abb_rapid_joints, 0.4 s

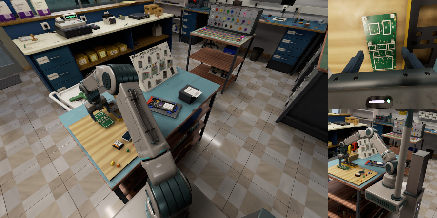R joints 17 52 24 76 -22 57 6, 681 -39 59, 0 0 -100, 8 -100 0, 87. Torso joints 550. Base. Camera -18 93 704, 51 -49 -70, -69 -72 0
MoveAbsJ [17.3,52.3,23.7,75.5,-22.1,56.8,5.8], vmax, fine, tool0;
g_MoveTo 86.9;
Set_torso [549.7];
Set_base [0.0,0.0,0.0];

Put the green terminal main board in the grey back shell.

MoveAbsJ [16.8,54.4,22.7,76.1,-22.7,54.0,6.2], vmax, fine, tool0;
Set_base [0.1,0.0,0.0];
